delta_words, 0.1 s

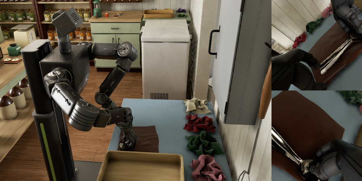R -76 896 1077, -46 88 7, 88 47 -12, 6, tips 13 31 103, 19 50 105, 4 49 104, -9 36 47, -19 35 43. L -100 877 1231, 10 99 -1, -99 10 13, 37, tips 12 -14 104, 20 -64 106, 5 -64 105, -8 -34 56, -18 -33 50. Base. Camera 1675, -1 47 88, 100 3 0

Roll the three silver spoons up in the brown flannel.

R right 2 tipleft 1 close 6t502517493i499490496m500492496r500500501l500500501 L right 0 open 1t500500500i500501500m500499500r500500500l500500500 B500500500
